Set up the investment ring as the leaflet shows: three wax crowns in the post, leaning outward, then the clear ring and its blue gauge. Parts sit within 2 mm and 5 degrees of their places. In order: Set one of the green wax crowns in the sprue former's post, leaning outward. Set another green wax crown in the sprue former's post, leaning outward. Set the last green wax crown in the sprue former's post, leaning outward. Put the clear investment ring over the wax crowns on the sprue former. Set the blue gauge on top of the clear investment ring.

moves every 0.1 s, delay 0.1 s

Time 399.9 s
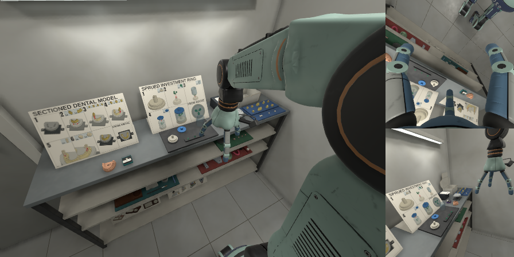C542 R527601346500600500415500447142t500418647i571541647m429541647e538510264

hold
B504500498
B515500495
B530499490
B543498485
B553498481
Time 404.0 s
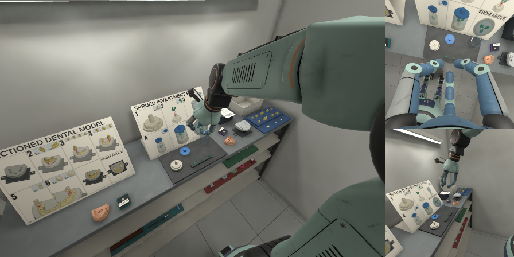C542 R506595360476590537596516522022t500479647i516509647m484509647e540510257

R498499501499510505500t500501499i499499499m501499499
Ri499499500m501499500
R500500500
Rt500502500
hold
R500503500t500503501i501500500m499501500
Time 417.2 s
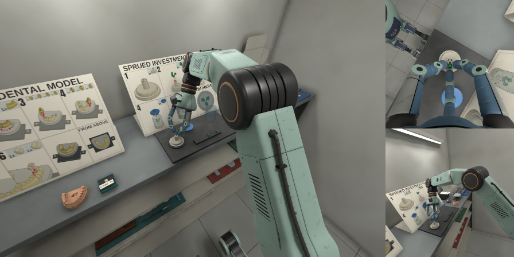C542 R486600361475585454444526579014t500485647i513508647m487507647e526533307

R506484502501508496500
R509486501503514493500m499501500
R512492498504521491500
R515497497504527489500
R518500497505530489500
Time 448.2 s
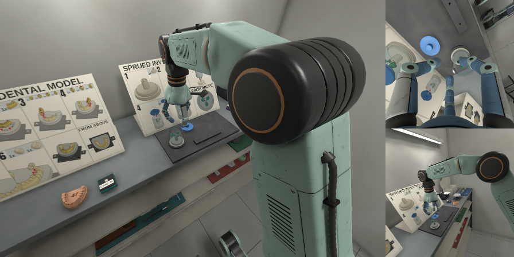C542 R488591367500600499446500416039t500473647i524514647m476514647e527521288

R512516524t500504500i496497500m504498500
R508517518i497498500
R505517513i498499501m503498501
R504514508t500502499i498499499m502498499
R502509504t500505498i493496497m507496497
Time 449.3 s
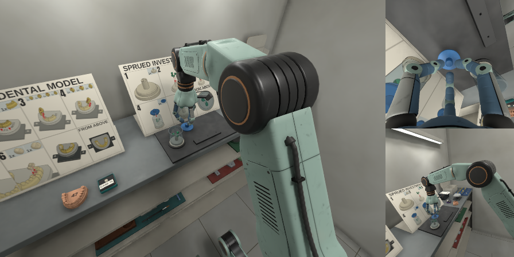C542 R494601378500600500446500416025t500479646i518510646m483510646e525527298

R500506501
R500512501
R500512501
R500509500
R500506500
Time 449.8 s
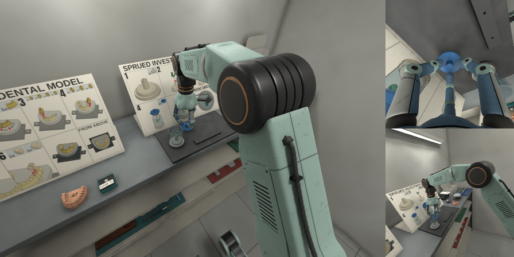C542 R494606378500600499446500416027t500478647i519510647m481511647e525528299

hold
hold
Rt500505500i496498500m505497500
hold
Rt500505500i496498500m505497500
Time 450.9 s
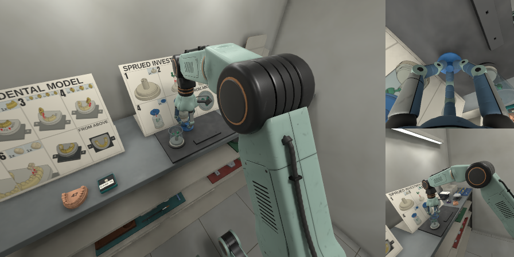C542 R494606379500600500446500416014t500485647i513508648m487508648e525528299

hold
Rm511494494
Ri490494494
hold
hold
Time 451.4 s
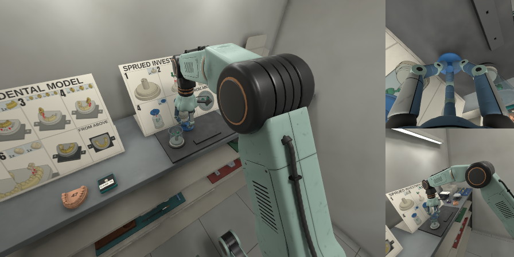C542 R494607378500600500446500416012t500486646i513507646m488507646e525528299

R500495500
R499489499
R499478497
R498468495
R495464489500500501500
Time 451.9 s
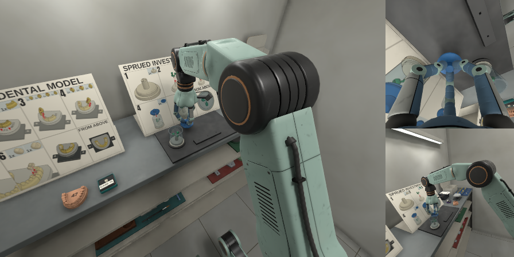C542 R494599378500600500446500416012t500486646i513507646m488507646e525527298

R492466483
R488476474
R485487467
R485496466
R486500471
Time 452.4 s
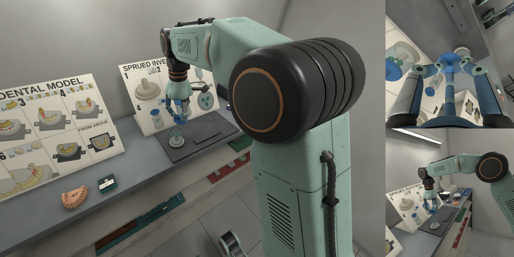C542 R487587363500600500446500416012t500486646i513507646m488507646e527520286

R490502479
R494502487
R497501494
hold
hold
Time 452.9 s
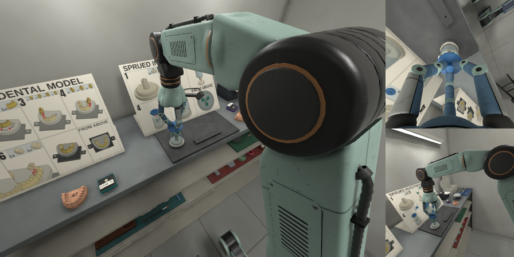C542 R483587356499600500446499416012t500486646i513507646m488507646e528518282

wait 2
R501503501
R501506501
R501508500m510493494
R500508500
R500507500
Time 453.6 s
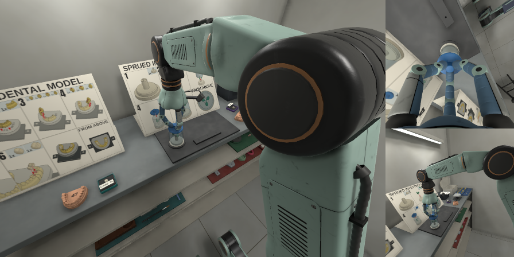C542 R484590356499600500446499416012t500486646i513507646m488507646e528518282

R500505500
hold
R500501500t500507497i492495496m508495496
Rt500502499i497498499m503498499
Rt500499500i501501500m499501500
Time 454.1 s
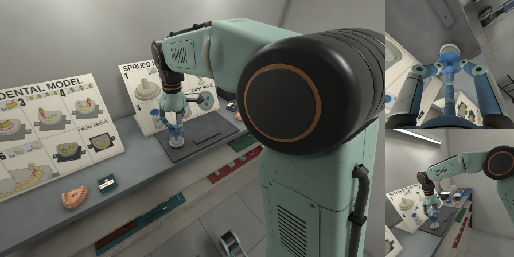C542 R484592357499600500446499416012t500486646i513507646m488507647e528518282

Rt500497500i503502500m497502500
Rt500495500i504502500m496502500
hold
Rm497502500
hold
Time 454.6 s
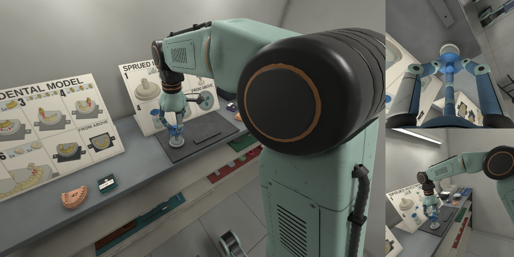C542 R484592356499600500446499416023t500480646i517510647m484509647e528518282

Ri501501500m498501500
hold
Rt500499500
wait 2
R500494500t500488500i510506500m490506500
R501487500t500478500i519511500m481511500
R503478496i518510500
R505470492
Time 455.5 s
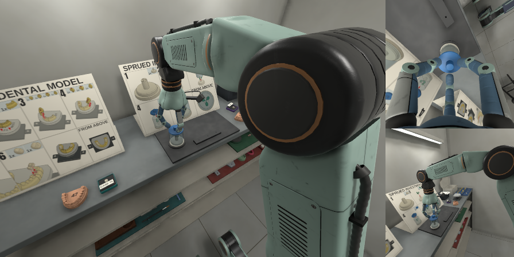C542 R484589356499600500446499416044t500468647i525515647m474515647e528518282

R509466485
R512467480
R511473482
R508483488
R504493494
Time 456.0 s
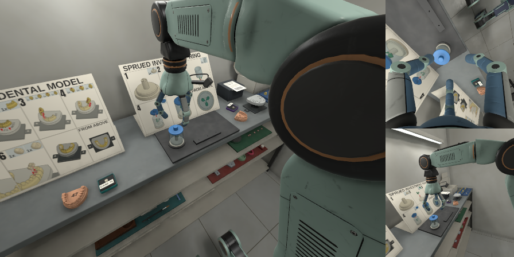C542 R489572349499600500446500416069t500457646i537521647m463521647e533514274

hold
R500500500
hold
hold
hold
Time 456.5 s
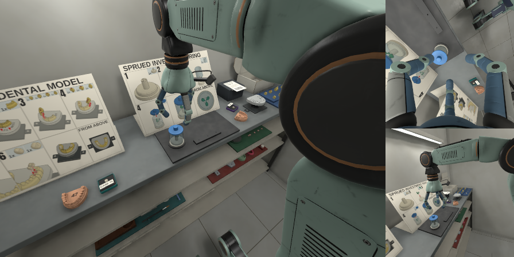C542 R490570347499600500446499416069t500457646i537521647m463521647e534513272

hold
hold
hold
hold
hold
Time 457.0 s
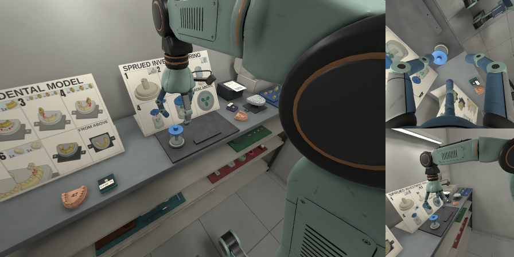C542 R490570347499600500446499416069t500457646i537521647m463521647e534513272

done
